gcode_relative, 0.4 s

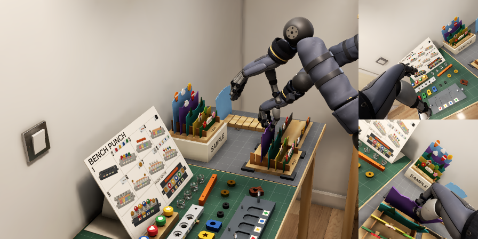R 478 71 142, 3 3 -100, 100 4 4, 0, tips 15 37 124, 21 51 126, 4 52 124, -13 51 122, -28 50 109. L 403 459 432, 0 0 -100, -100 0 0, 96, tips 15 12 123, 21 -106 124, 4 -106 125, -13 -107 122, -28 -104 102. Base. Camera 50 1599 929, 42 -80 -43, -89 -45 -4

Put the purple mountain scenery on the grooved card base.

T1 G91 G1 X0.1 Y0.0 Z-14.5
T1 M100 (thumb) 2.6 11.4 -5.5
T1 M100 (index) -1.1 -6.0 -2.0
T1 M100 (middle) 0.0 -3.6 -1.7
T1 M100 (ring) 1.0 -1.7 -0.9
